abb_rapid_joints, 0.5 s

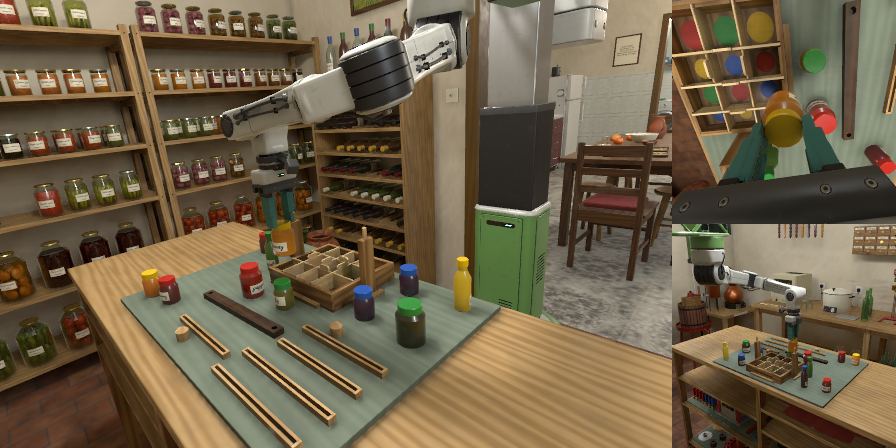R joints -23 79 102 107 -76 -82 -1, 671 -219 193, 0 0 -100, 100 8 0, 41. Torso joints 607. Base. Camera 1138 503 430, -63 -72 -29, -73 68 -9
MoveAbsJ [-22.8,79.3,101.7,107.2,-76.2,-82.1,-0.9], vmax, fine, tool0;
g_MoveTo 41.4;
Set_torso [606.7];
Set_base [0.0,0.0,0.0];

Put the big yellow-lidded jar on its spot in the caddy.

MoveAbsJ [-40.9,81.4,108.5,119.8,-73.2,-78.7,7.7], vmax, fine, tool0;
g_MoveTo 33.1;
Set_base [0.1,0.1,0.0];
